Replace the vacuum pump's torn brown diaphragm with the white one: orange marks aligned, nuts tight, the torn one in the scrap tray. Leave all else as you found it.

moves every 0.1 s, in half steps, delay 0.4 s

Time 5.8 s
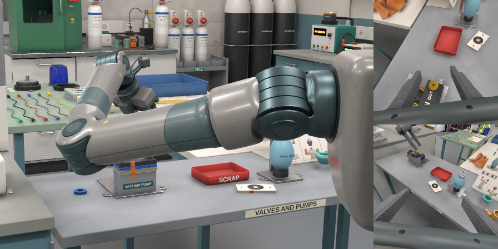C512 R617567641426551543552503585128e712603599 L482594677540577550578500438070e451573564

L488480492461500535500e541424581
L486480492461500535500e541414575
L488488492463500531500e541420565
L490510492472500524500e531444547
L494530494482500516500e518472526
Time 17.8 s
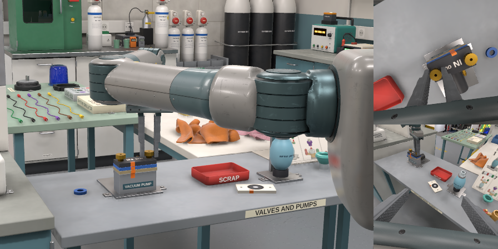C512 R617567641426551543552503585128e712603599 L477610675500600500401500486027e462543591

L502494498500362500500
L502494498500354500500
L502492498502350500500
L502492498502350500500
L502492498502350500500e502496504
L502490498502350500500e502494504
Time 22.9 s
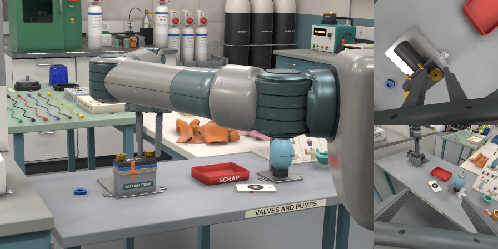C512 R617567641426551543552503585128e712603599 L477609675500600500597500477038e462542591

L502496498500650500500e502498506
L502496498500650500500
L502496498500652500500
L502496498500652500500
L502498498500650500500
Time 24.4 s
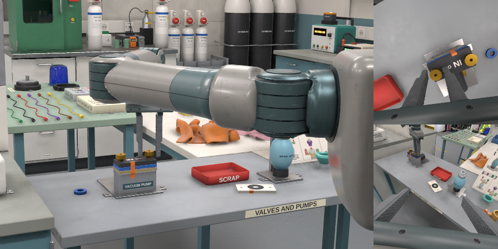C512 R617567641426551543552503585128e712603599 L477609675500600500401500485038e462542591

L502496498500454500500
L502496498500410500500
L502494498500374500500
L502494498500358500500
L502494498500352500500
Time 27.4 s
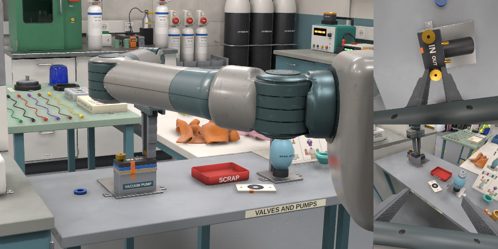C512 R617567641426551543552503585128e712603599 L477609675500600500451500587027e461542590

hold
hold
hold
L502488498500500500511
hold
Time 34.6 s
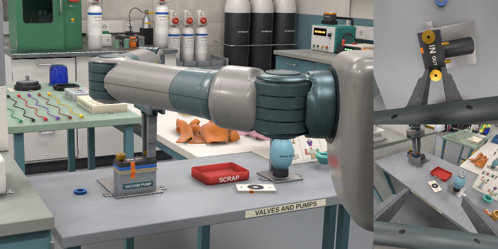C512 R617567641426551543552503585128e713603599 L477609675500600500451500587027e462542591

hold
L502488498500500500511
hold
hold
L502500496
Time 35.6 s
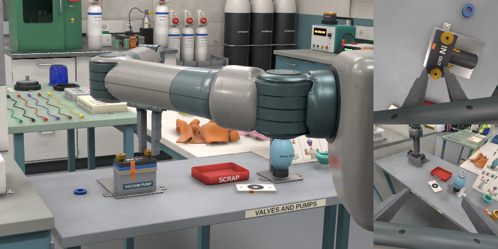C512 R618567641426551543552503585128e713603599 L477608675500600500423500564038e462542591

L502500498502648500500
L502498498500650500500
L500500498500650500500
L502498498500650500500
Re502502500 L502500498500650500500e504498504
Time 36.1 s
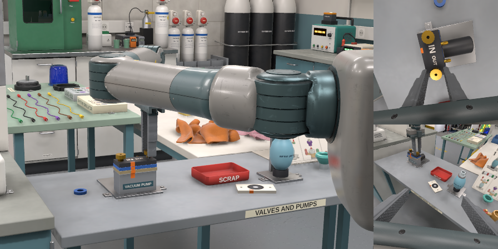C512 R617567641426551543552503585128e712603599 L477608675500600500472500596038e462542591

L502498498500650500500
L502498498500652500500
L502498498500652500500
L502498498500650500500
L502500498500650500500
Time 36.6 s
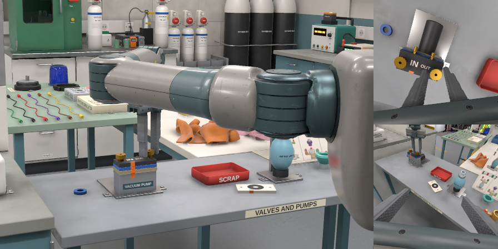C512 R617567641426551543552503585128e713603599 L477609675500600500569500573038e462542591

L502498498500650500500
L502498498500650500500
L502496498500650500500e502498504
L502496498500650500500
L502496498500650500500
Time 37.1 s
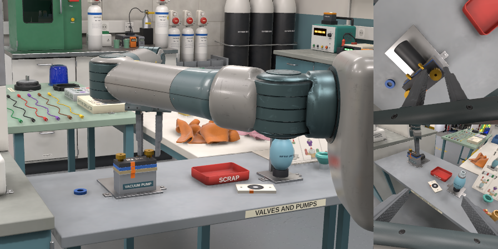C512 R617567641426551543552503585128e713603599 L477609675500600500597500477038e462542591

L502498498500650500500
L502498498500650500500
L500498498500650500500
L502496498500650500500
L502496498500650500500e504496506
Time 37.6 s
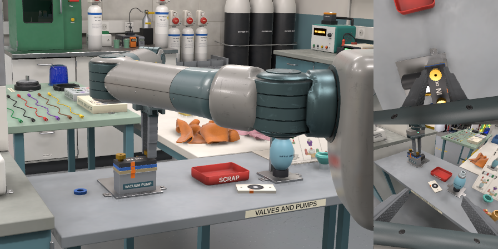C512 R617567641426551543552503585128e713603599 L477609675500600500529500404038e462542591

Re494506502 L502496498500652500500
L502496498500644500500
L502498498500604500500
L502496498500558500500
hold
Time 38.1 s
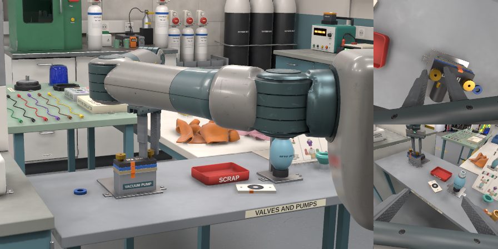C512 R617567641426551543552503585128e713603598 L477609675500600500432500427038e462542591

L502496496500508502462
hold
hold
hold
L502498498500492500500
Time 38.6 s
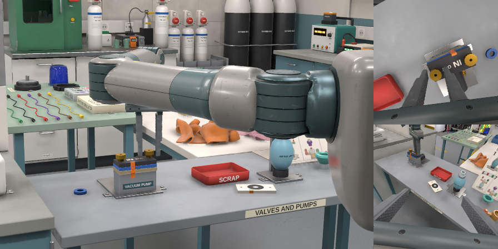C512 R617567641426551543552503585128e712603599 L477609675500600500401500484038e462542591

L502496498500454500500
L502496498500410500500
L502496498500374500500e504496506
L502494498500358500500
L502494498500354500500
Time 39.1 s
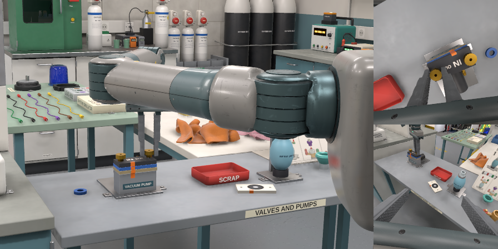C512 R617567641426551543552503585128e712603599 L477609675500600500401500483027e462542591

L502494498500352500500
L500492498500352500500
L500492498500352500500
Re500502502 L500492498500352500500e504496506
L500490498500352500500e506494508
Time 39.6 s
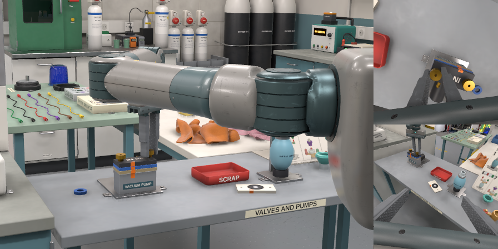C512 R617567641426551543552503585128e712603598 L477609675500600500449500414027e462542591

L502490498500352500500e504496504
L502490498500352500500e506494506
L502488496500350500500
L502488496500350500500
L502488496500352500500
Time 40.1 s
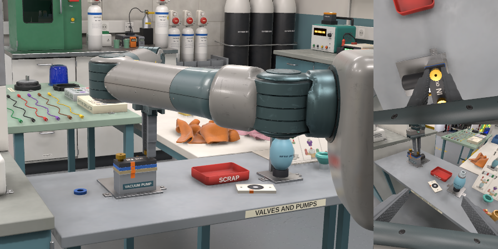C512 R617568641426551543552503585128e712603599 L477609675500600500547500412027e462542591

L502488496500352500500
L502488496500352500500
L502488496500352500500
L502488496500352500500
L502488498500352500500
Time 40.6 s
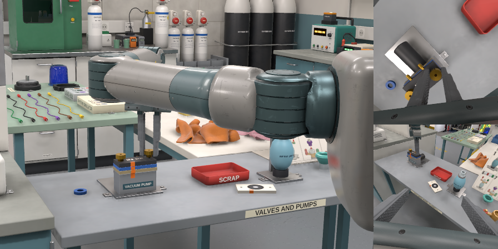C512 R617568641426551543552503585128e712603599 L477609675500600500600500495027e461541590

L502488498500350500500e508496508
L502488498500350500500e506496506
L502488498500352500500e506494506
L502488498500352500500e506494506
L502488498500352500500
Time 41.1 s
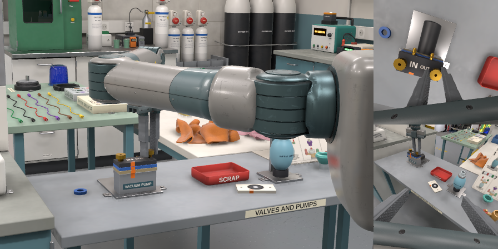C512 R617567641426551543552503585128e712603599 L477609675500600500556500583027e462542591

L502488498500358500500
L502488498500398500500
L502488498500442500500
hold
hold
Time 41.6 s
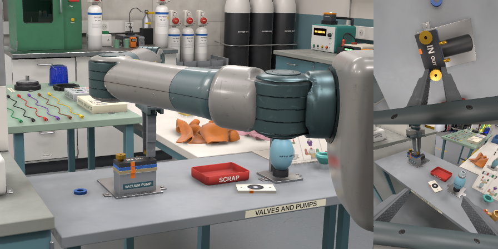C512 R617567641426551543552503585128e712603599 L477609675500600500457500590027e462541591

hold
hold
L504474492500502502500
L506454486502506502500
L513454466502518500500
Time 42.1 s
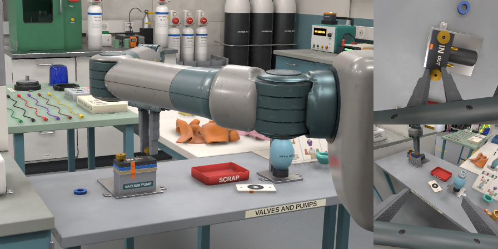C512 R617567641426551543552503585128e712603599 L477607675500600500429500570027e462541591

L523474444500530500500
L531492425498542500500
L533500417498546500500
L533504417498548500500
L533510421500548498500
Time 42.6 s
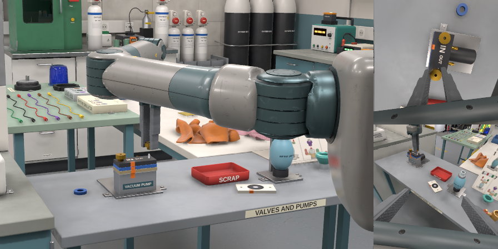C512 R618567641426551543552503585128e712603599 L478602672500600501433499574027e461539589

L527520434500548498500
L521534448498548498500
L513550466498550500500
L510562480498550500500
L506570490500548500500e500520500
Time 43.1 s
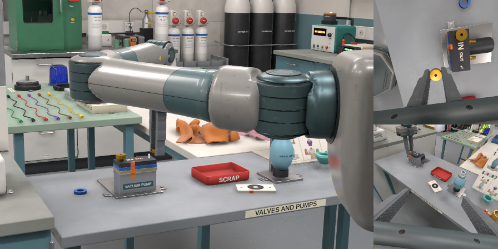C512 R617567641426551543552503585128e712603599 L484603657499600501459499591027e453540579

L504574496500548500500e502522502
L502576498502548500500e504524506
L500576498502548500500e504524506
L502570498502542500500
L502560498500534500500
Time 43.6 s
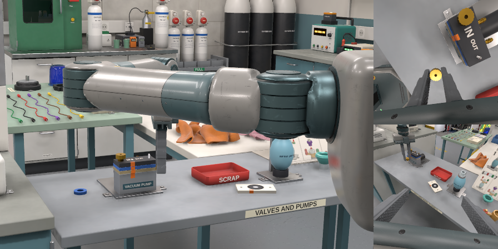C512 R617567641426551543552503585128e712603599 L486615652500600500493500600027e451544574

L502548498500522500500
L502536498
L502522498
hold
hold
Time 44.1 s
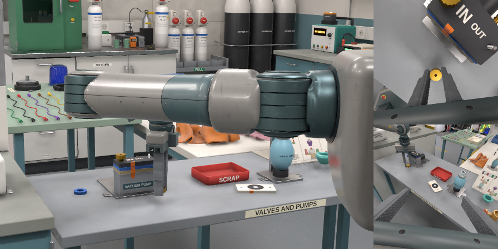C512 R617567641426551543552503585128e712603599 L486630652500600500522500598027e451548575

L502500498500500500519
hold
hold
hold
hold
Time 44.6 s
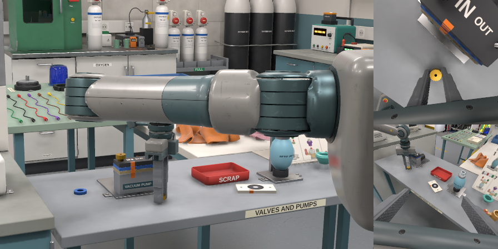C512 R617567641426551543552503585128e712603599 L486634652500600500525500597029e452550575

hold
L500470500500512500500
L500442500500522500500
L502410500502534500500
L502394498502542502500
L502386496500546502500
L502384496500548500500
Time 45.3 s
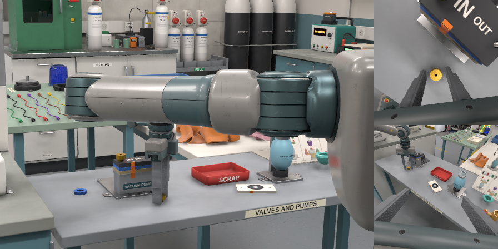C512 R617567641426551543552503585128e712603599 L486632652500600500528500596046e452550575

L502386498498546500500
L502396498500548500500e504462506
L502426498500576500500e504470506
L502458496500608500500
L502482498500632500500
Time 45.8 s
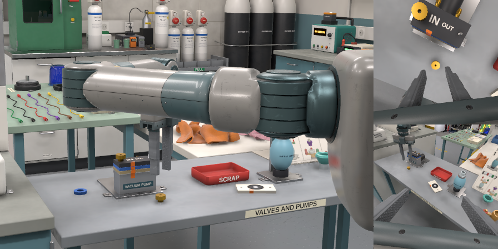C512 R617567641426551543552503585128e712603599 L486611652500600500555500584046e451544574

L502494498500644502500
L502498498500648502500
L498498500500644502496
L474496510500616500500e504498508
L446496527500584500500e506498512
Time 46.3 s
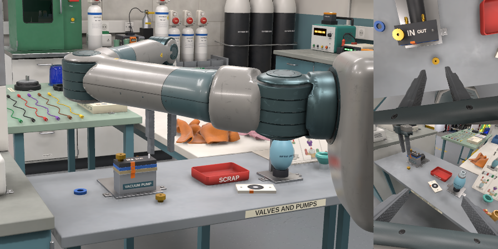C512 R617567641426551543552503585128e712603599 L486600652500600500594500534046e451539574

L419494541500562500500e508494514
L403496550500554500500
L395494554500552500500
L397496552500552502500
L413506541502548502500
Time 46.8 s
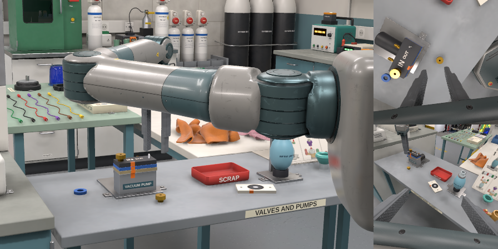C512 R618567641426551543552503585128e712603599 L481600654500600500589500454042e451539574

L436520529502546502500
L462534517502542502500
L482542508502538502500
L494542502500532502500
L500538500500526502500
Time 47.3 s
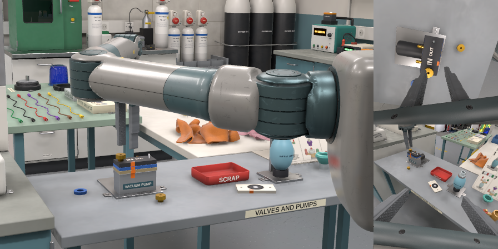C512 R617567641426551543552503585128e712603599 L461600664501600500567499426042e454539579

L502524498
hold
L502502498502504500500
L502498498502502500460
L502496498500500500460
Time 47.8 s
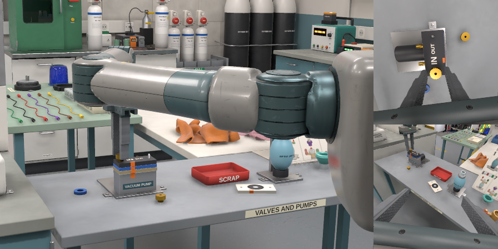C512 R617567641426551543552503585128e712603599 L457609666500600500547500412042e455542581

L502496498500500500469
hold
hold
hold
hold
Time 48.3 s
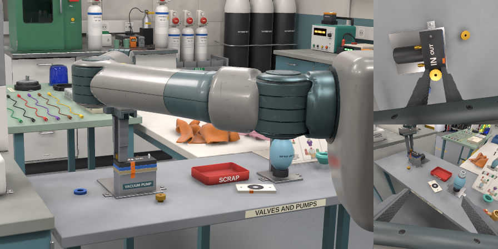C512 R617567641426551543552503585128e712603599 L457610666500600500545500411027e454543580

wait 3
L502494496500454500500
L502494496500408500500
L502492496500370500500e502498506
L502492498500358500500e502496506
L502492498500354500500e504496506
L502492498500354500500e504498508
L502490498500354500500e504500506
L502490498500352500500e506500506
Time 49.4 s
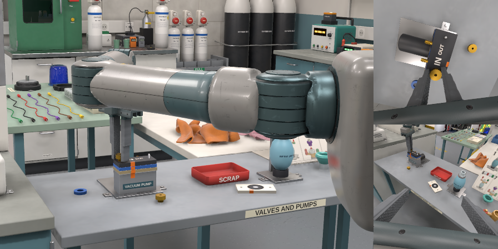C512 R617567641426551543552503585128e712603599 L457610666500600500581500441027e454543580

L502488498500352500500e506496506
L502488498500352500500
L502488498500352500500
L502488498500352500500
L502486498500352500500
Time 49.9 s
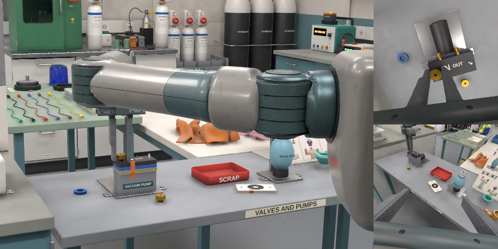C512 R617567641426551543552503585128e712603599 L458610666500600500593500538027e454542580

L502486498500354500500
L502486496500354500500
L502486496500352500500e502496506
L502486496500352500500e504494508
L502486496500360500500e504494508
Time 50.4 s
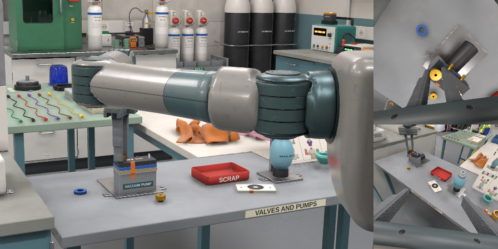C512 R617567641426551543552503585128e712603599 L458610666500600500516500599027e454542580

L502486496500398500500e508498508
L502486496500442500500e506498508
hold
hold
hold
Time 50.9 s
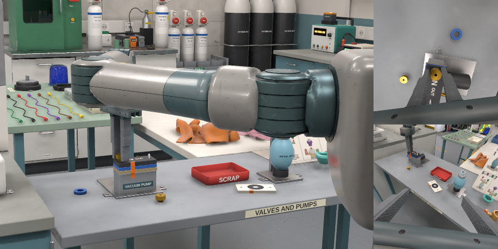C512 R617567641426551543552503585128e712603598 L458610666500600500425500567027e454542580

hold
L502486496500500500511
hold
hold
hold
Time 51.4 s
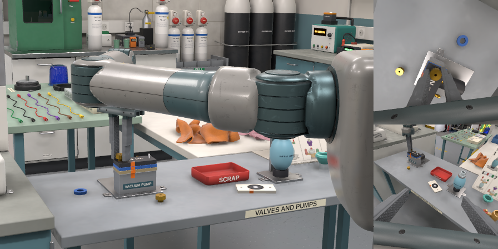C512 R617567641426551543552503585128e712603599 L458610666500600500415500553027e454542580

L502502500500526500500
L502500498500570502500
L502498496500612502500
L502498496500636502500
L502498498500646500500
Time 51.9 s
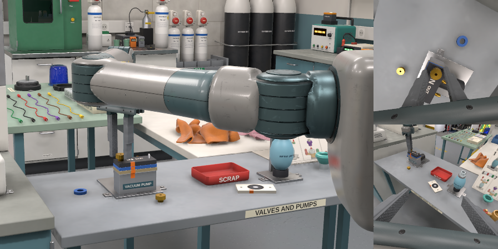C512 R617568641426551543552503585128e712603599 L458608666500600500415500553038e454542580

L502500498500650500500
Re498502500 L502498498500650500500e504496506
L502498498500650500500
L502498498500650500500
L502498498500650500500
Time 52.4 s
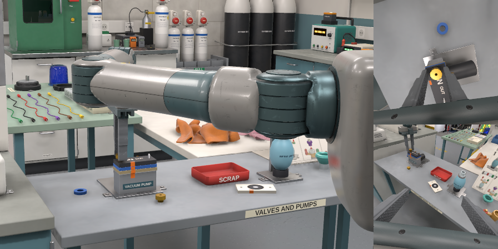C512 R617567641426551543552503585128e712603599 L458609666500600500478500598038e454542580

L502500498500650500500
L502498498500650500500
L502498498500650500500
L502498498502652500500
Re496502500 L502498498502652500500e502496504
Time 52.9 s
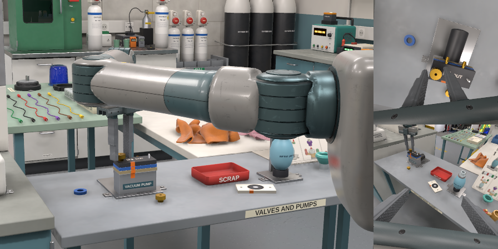C512 R617567641426551543552503585128e712603599 L458609666500600500574500568038e454542581

L502498498500650500500
L502498498500650500500
L502498498500650500500
L502498498500650500500
L502496498500650500500
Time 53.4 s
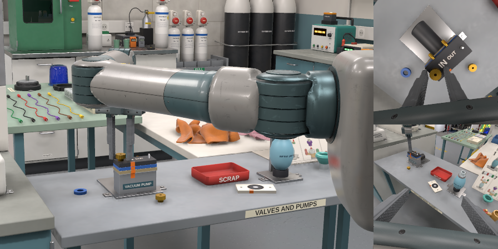C512 R617567641426551543552503585128e712603599 L458609666500600500595500470038e454543580

L502496498500650500500
L502496498500650500500
L502496498500650500500e502496506
L502496498500650500500
L502496498500650500500
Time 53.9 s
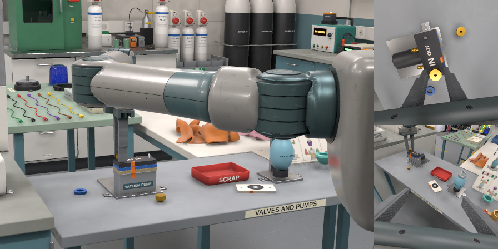C512 R617567641426551543552503585128e712603599 L458609666500600500522500402038e454543580

L502498498500650500500
L502498498500626500500
L502498498500582500500
hold
hold
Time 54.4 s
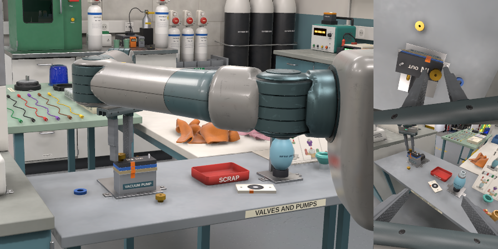C512 R617567641426551543552503585128e712603599 L458609666500600500434500425038e454542581

L502496498502504502462
hold
hold
L502496498500500500500
L502496498500474500500
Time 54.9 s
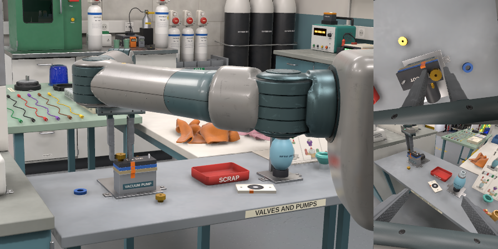C512 R617567641426551543552503585128e712603599 L458609666500600500404500472037e455543581

L502496498500430500500
L502494498500388500500
Re498502502 L502494498500364500500e504494506
L502494498500354500500
L502492498500350500500
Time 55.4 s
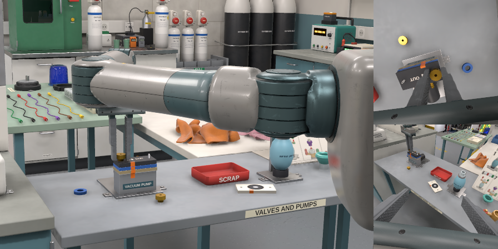C512 R617567641426551543552503585128e712603599 L458609666500600500406500466027e454543580

L502492498500350500500
L502492498500350500500
L502490496500350500500
L502490496500350500500
L502490496500348500500e502496506
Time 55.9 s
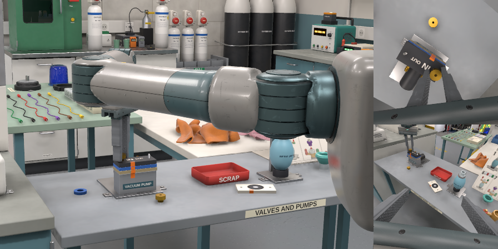C512 R617567641426551543552503585128e712604599 L458609666500600500472500404027e454542580

L502488496500348500500e506496506
L502488496500348500500e506492506
L502488496500350500500
L502486496500350500500
L502486496500350500500
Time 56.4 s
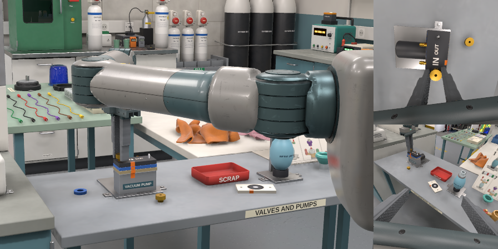C512 R617567641426551543552503585128e712603599 L458609666500600500569500428027e454543580

L502486496500350500500
L502486496500350500500
L502486496500350500500
L502486496500348500500
L504486496500348500500e504496506
